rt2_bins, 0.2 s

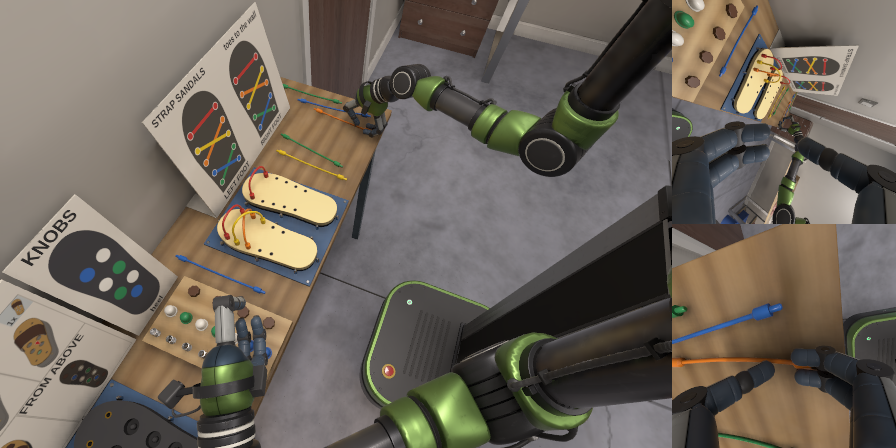R 492 -371 827, 17 -3 -98, -98 12 -18, 17, tips 0 -18 129, 12 15 129, -12 17 131. L 463 274 1084, 37 -81 -45, 33 -34 88, 26, tips 0 22 129, 12 -21 131, -12 -21 130. Base. Camera 303 363 1586, 16 -46 -87, -93 -37 3

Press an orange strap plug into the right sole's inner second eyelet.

0 128 128 134 129 128 127 218 128 128 128 128 128 128 128 128 128 128 128 128 128 128 128 203 128 128 128 128 128 128 128 128 128 128 128 128
